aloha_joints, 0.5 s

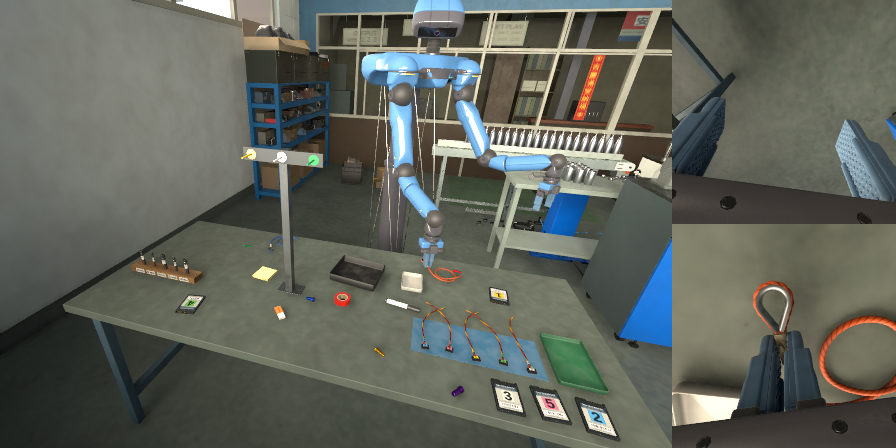R joints 13 13 63 0 -76 13, 487 -308 35, 1 0 -100, 43 90 0, 9. L joints 14 27 78 0 -105 -14, 579 343 231, 0 0 -100, 0 100 0, 94. Torso joints 803. Base. Camera 1319 -1291 802, -77 46 -43, 50 86 3
[0.250, 0.471, 1.355, 0.000, -1.826, -0.250, 1.00, 0.223, 0.223, 1.103, 0.000, -1.318, 0.227, 0.09, 0.803, 0.000, 0.000, 0.000]

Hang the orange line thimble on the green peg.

[0.250, 0.471, 1.355, 0.000, -1.827, -0.250, 1.00, 0.283, 0.041, 1.641, 0.135, -1.432, 0.609, 0.00, 0.803, 0.000, 0.000, 0.000]
